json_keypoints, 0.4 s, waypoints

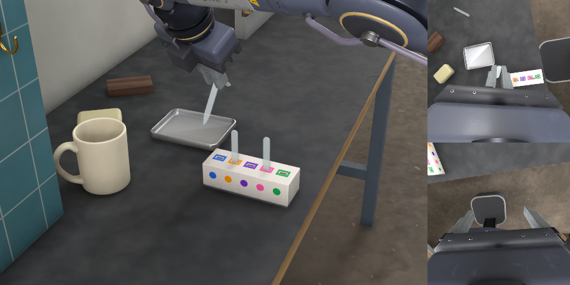R 411 -173 257, 0 0 -100, 0 -100 0, 110. L 645 63 161, 1 -53 -85, -97 21 -14, 9. Camera 255 809 552, 40 -76 -51, -89 -46 -3
{"right": {"points": [411.0, -172.5, 377.1, 410.8, -107.6, 257.0, 410.8, -237.6, 257.1]}, "left": {"points": [644.1, 126.9, 262.5, 630.7, 65.8, 159.0, 658.8, 59.9, 163.0]}}

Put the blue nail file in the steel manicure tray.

{"right": {"points": [410.9, -173.1, 377.0, 410.7, -108.1, 257.0, 410.7, -238.1, 257.0]}, "left": {"points": [657.5, 41.6, 254.8, 658.7, 21.8, 135.7, 681.1, 9.6, 140.8]}}
